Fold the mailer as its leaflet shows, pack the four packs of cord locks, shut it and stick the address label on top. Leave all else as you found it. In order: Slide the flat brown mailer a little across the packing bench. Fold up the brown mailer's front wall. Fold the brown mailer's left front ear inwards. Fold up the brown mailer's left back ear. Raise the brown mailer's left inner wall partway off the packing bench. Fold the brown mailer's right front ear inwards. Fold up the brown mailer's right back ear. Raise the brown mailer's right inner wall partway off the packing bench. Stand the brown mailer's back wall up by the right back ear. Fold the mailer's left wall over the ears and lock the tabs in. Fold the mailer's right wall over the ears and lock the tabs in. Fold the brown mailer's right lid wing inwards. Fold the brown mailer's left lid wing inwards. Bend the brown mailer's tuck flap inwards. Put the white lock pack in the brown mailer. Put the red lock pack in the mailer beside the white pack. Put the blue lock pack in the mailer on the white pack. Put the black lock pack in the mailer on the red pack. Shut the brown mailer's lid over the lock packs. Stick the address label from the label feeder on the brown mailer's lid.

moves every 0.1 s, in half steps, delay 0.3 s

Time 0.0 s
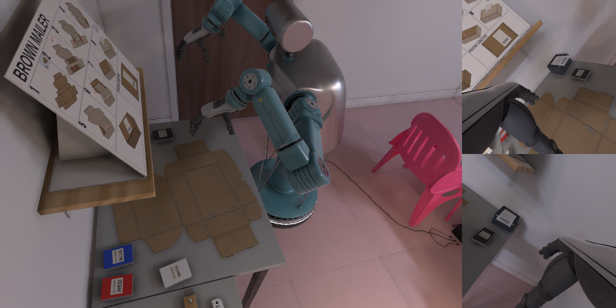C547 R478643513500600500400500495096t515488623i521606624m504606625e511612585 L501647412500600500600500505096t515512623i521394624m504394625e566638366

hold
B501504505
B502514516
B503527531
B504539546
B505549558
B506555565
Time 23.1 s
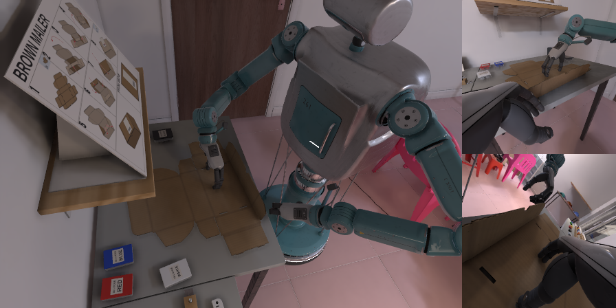C547 R503701409491599493540498408079t515500625i520595625m504593625e521661498 L563696376494579561600500509033t515477625i521429625m504429625e648629318

L444492490500484500500
L446488497500476500500m500497500
L449490511500474500500
L451492525500476500500t500496500i500503500m500502500
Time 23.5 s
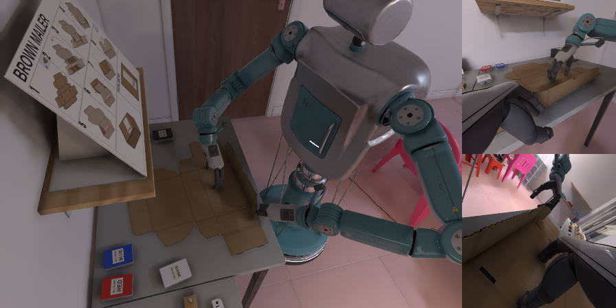C547 R503701409491599493540498408079t515500625i520595625m504593625e521661498 L551694374492579561599500512035t515478625i521428626m504429625e640631317

L459494536500478500500t500494500i500505500m500504500
L467496543500482500500t500494500i500504500m500505500
L479500535500490500500t500495500i501504500m500505500
L488504521t500495500i501504500m500505500
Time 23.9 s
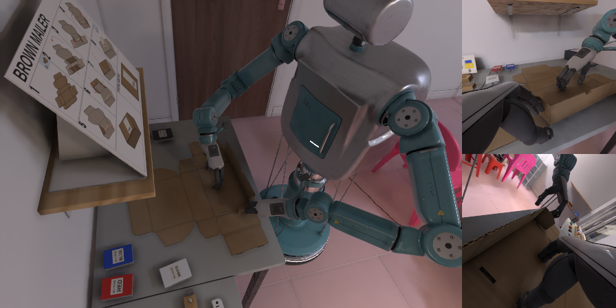C547 R503701409491599493540498408079t515500625i520595625m504593625e521661498 L541692377482579558595500530032t515477625i521432625m504428625e637641321

L491506514t500500499i500499500m500505500
L490504511i500497500m500505500
L490504511m500505500
L492506510500500500500t501500500m500505500
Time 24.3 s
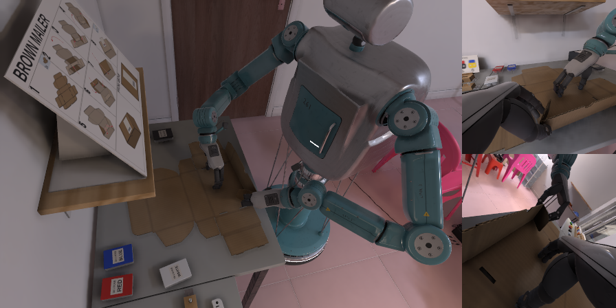C547 R503701409491599493540498408079t515500625i520595625m504593625e521661498 L537692383478579557593500536022t514472625i521436625m504434625e633649326

L492508510t501500500m500505500
L492508510i500499500m500505500
L495506509t501497500i500501500m500500499
L497504508t501491498i500504499m500500499
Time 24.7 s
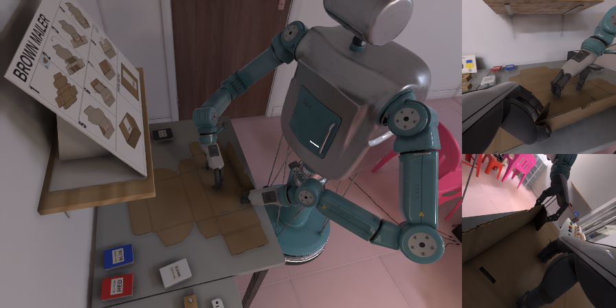C547 R503701409491599493540497408079t515500625i520595625m504593625e521661498 L536693385478579557593500536023t515474624i521433625m504440625e631651327

L497504508t501486497i500508498m500501499
L497504508t501487497i500508498m500504499
Lm500505498
Lt502492498i499505499m500506498
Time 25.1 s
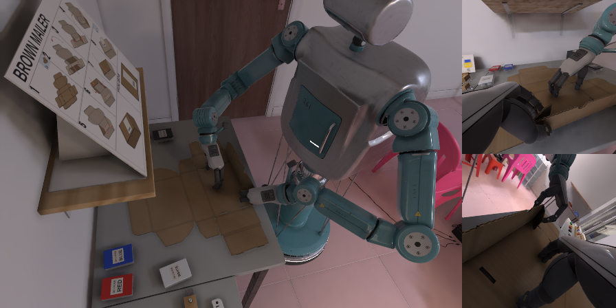C547 R503701409491599493540498408079t515500625i520595625m504593625e521661498 L535694387478579557593500536018t515471624i521435625m504442625e630653329

Lm500506498
Li500503499
Lt502493498i500503499m501506498
Lt501497500i500500501m501504499
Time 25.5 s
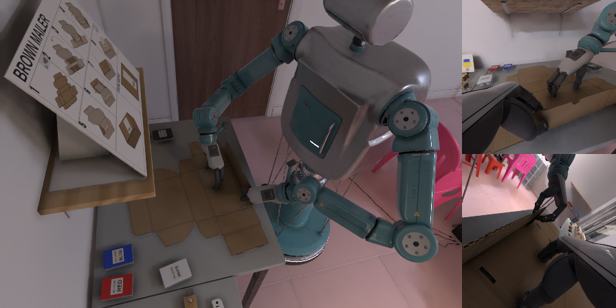C547 R503701409491599493540497408079t515500625i520595625m504593625e521661498 L535694388478579557593500536005t515463622i521443623m504445624e630654329

Lt501496499i500501500m500505498
Lt502494499i500502500m500505498
L498502499t501495499m500503499
L499500496t500498500i500501500m500501500
L499500491t500501500i500499500m500499500
L500498489t500501500i500498500m500499500
L500498487t500502499i500497500m501498499
L500498489t500502499i500497500m501497499
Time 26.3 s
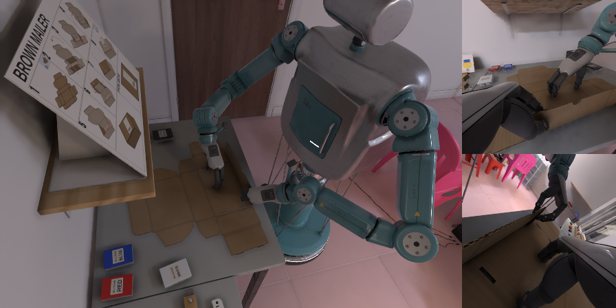C547 R503701409491599493540497408079t515500625i520595625m504593625e521661498 L535694388478579557593500536005t515464623i521444624m504446625e630654329

L500498489t500505500i500493501m500493500
L501498485500502500500t500512501i500485501m500484501
L502498484500504500500t500518501i500479501m499483501
L504500482500508500500t501514500i500485500m500487500e501474479
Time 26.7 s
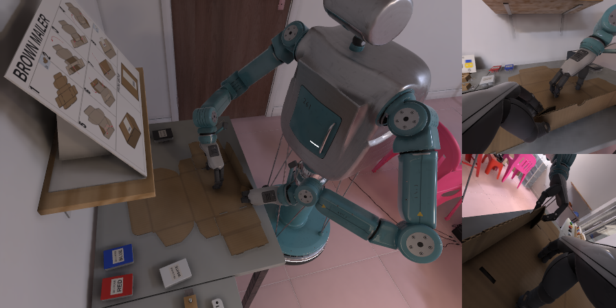C547 R503701409491599493540497408079t515500625i520595625m504593625e521661498 L536693386478579557593500536012t515469623i521440624m505443624e631652328

L506500479500510500500t500504500i500495500
L505498474501512498500
L506494472499514497500m500499500
L505488462494520498500i500502500
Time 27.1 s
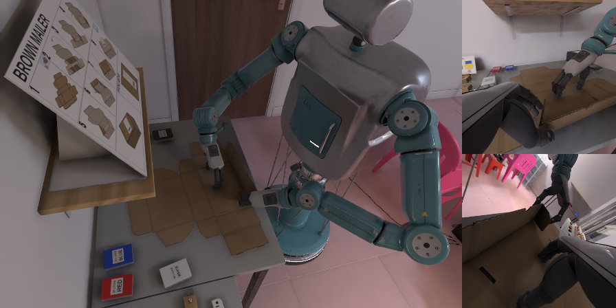C547 R503701409491599493540497408079t515500625i520595625m504593625e521661498 L537692383479579557594501533047t515485624i521420625m504426625e632649325

L507484451490528498500t500499500i500503500
L505480444486532497500
L504478446486532497500
L501486467492520499500
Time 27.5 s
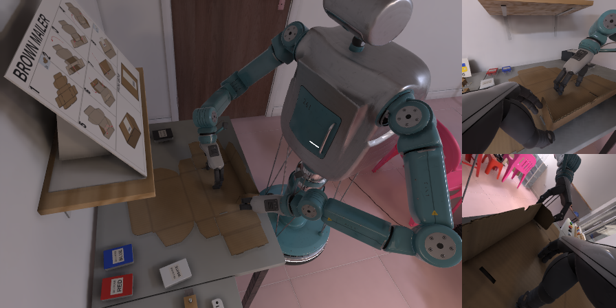C547 R503701409491599493540497408079t515500625i520595625m504593625e521661498 L539691377487580558597500522047t515484624i521421625m505423625e632640320

L500496487498508499500
hold
hold
hold
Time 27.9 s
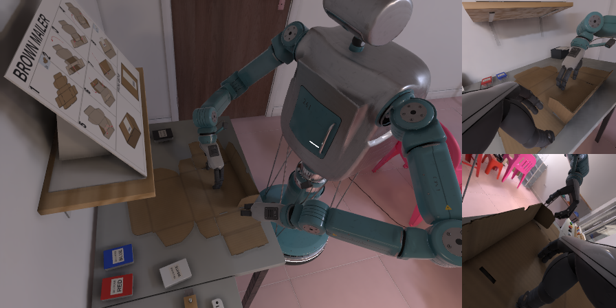C547 R503701409491599493540497408079t515500625i520595625m504593625e521661498 L540687366498585552600501503045t515483624i521423625m504423625e631629315

hold
L496502501
L496504501
hold
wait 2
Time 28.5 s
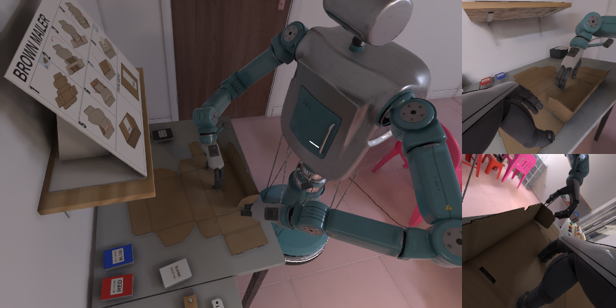C547 R503701409491599493540497408079t515500625i520595625m504593625e521661498 L540687366499585552600500502045t515483624i521423625m504423625e630629315

Lt500501501i500499501m500501500
Lt500507501i499492502m500509497
Lt500517501i497481501m500525480
Lt500524499i495479499m501531460
Lt501521498i496481497m502519461
Lm501507473
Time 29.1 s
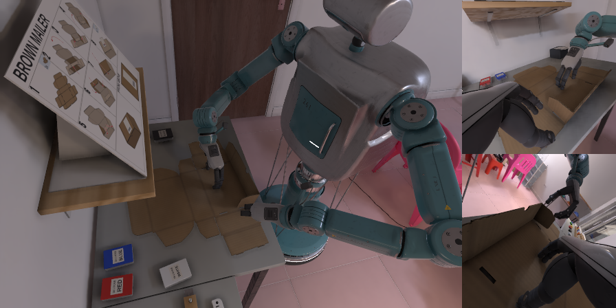C547 R503701409491599493540497408079t515500625i520595625m504593625e521661498 L540687366499585552600500502048t515485625i521420626m505426624e630630315

hold
Lt500502499m500501494
hold
hold
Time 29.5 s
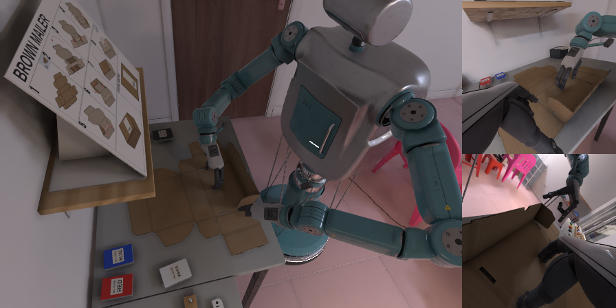C547 R503701409491599493540497408079t515500625i520595625m504593625e521661498 L540687367499585552600500502069t515510624i516396624m506455580e630630315

hold
hold
hold
hold
hold
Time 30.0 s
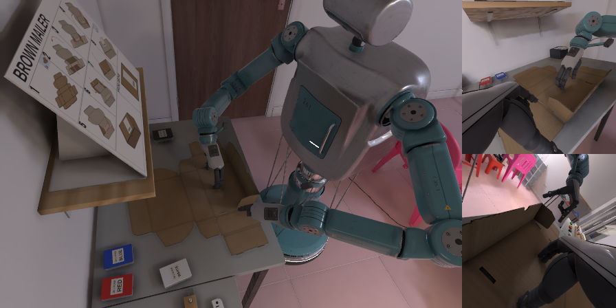C547 R503701409491599493540497408079t515500625i520595625m504593625e521661498 L540687366499585552600500502071t516512623i516396624m506456574e630630315

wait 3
L477504492490518509500t500489502i500506501
L456504486481536517500t500484501i500512501
L446506485476544519500t500484496i500511500
L448506485476544519500t499487491i499507498
L449506484475544521500t500488484i499508490
L449506484475544521500t500490486i500512482
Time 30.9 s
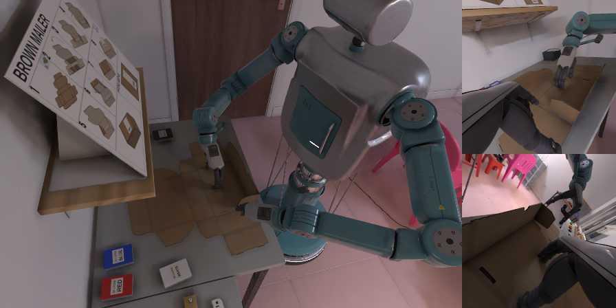C547 R503701409491599493540497408079t515500625i520595625m504593625e521661498 L535688365500590545599507485053t516500624i516407627m506456574e626630316

L449506484475544521500t501490491i501510484
L450508484475544521500t500497497i501508492
L450508484475544521500t501496499i501503498
L450508484475544521500t500500499i500501500
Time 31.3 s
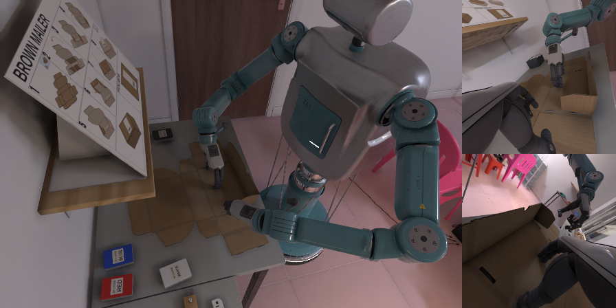C547 R503701409491599493540497408079t515500625i520595625m504593625e521661498 L524689361498596528586516452030t516484608i515421612m506456574e614634318

L450506484477542522500t500497499i500502499m500500499e442498524
L450510484478542520500t500500501i500502500m501500500
L455514484479540518500t500500501
L462522486481534517500t501497500i501505499m500500498
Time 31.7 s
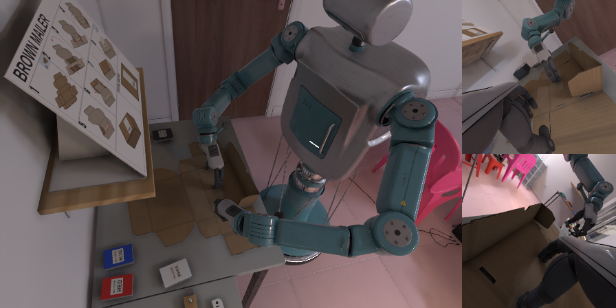C547 R503701409491599493540497408079t515500625i520595625m504593625e521661498 L514690357490599513564517425024t516480606i516425608m506456574e603636323

L475534487487522512500t500501500i500501500m499500500
L485548488493512508500t500500499i500499500
L495552492499506504500t500501500
L498548495m500500501
